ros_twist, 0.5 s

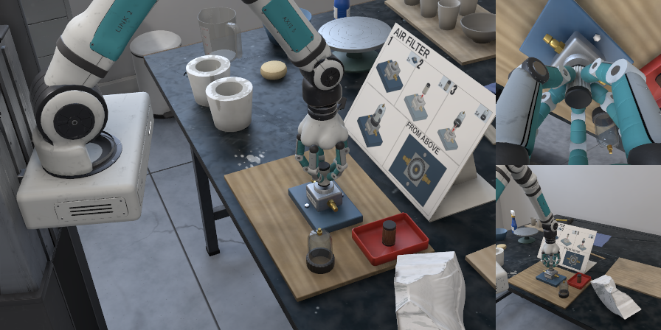R 515 161 917, 0 0 -100, 10 -100 0, 21, tips 0 -19 146, 18 -6 146, 11 15 145, -11 15 146, -18 -6 146. Camera 385 -1021 1825, -2 80 -59, 100 -3 -8

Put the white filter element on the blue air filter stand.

twist: {linear: {x: 0.000, y: 0.000, z: 0.000}, angular: {x: 0.01, y: 0.00, z: -1.58}}
gripper: {position: 0.023}
thumb: {thumb_x: 0.000, thumb_y: -0.024, thumb_z: 0.012}
index: {index_x: 0.029, index_y: -0.009, index_z: 0.018}
middle: {middle_x: 0.020, middle_y: 0.028, middle_z: 0.018}
ring: {ring_x: -0.020, ring_y: 0.031, ring_z: 0.021}
little: {little_x: -0.033, little_y: -0.010, little_z: 0.019}
